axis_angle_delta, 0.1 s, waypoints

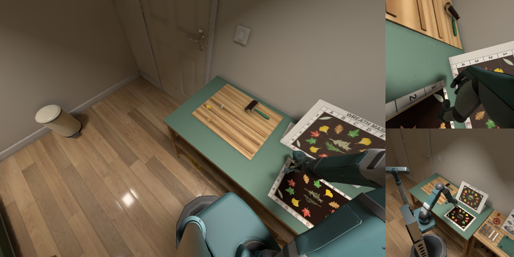R 552 108 49, 19 -33 -93, 74 67 -9, 21, tips 16 22 106, 17 72 107, 6 43 74. Base. Head 58 60. Camera -25 230 788, 27 42 -87, 85 -53 0

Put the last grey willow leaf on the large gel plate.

position: -1.9 18.6 0.3; rotation: 0.41 0.16 0.90 12.9; gripper: 2.2; thumb: 0.0 -0.1 0.0; index: 0.0 0.0 -0.1; middle: 0.1 0.0 -0.1
base: 0.0 0.0 0.0
head: -0.9 -0.1
